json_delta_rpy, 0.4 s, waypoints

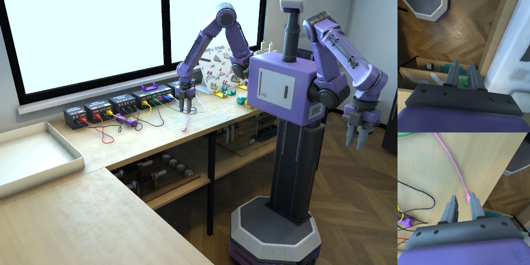R 315 -417 92, 3 2 -100, -50 87 0, 30. L 330 487 276, 0 0 -100, 0 100 0, 24. Base. Camera 1337 915 801, -57 -69 -45, -77 64 0

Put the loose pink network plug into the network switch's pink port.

{"right": {"position": {"x": 29.9, "y": 30.4, "z": -29.7}, "rotation": {"roll": 0.9, "pitch": -0.8, "yaw": 12.4}}, "left": {"position": {"x": 0.0, "y": -0.7, "z": 0.1}}}
